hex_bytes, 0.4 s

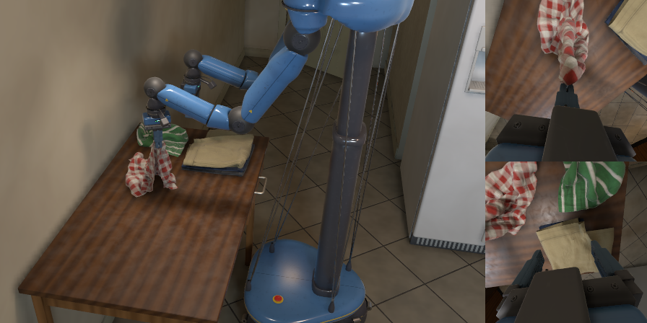R -184 1003 1966, -5 100 2, 17 -1 99, 94. L -282 997 1670, 0 100 0, 96 0 28, 2. Base. Camera 2041, 1 54 84, 100 -3 0

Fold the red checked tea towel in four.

8008008008008008000047FE8087F98017FD7E4FDC7E288E7FF
